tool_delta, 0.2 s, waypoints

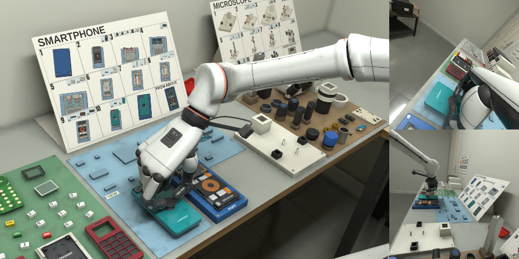R 17 709 723, 3 100 -2, -75 1 -66, 8, tips 25 44 154, 25 85 156, 9 62 98, -14 59 87, -30 57 79. Base. Camera 740, 6 57 82, 99 -11 0

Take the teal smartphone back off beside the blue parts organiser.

R499502508499499500497t501502499i501497498m500500500r500500500l500500500 B500500500
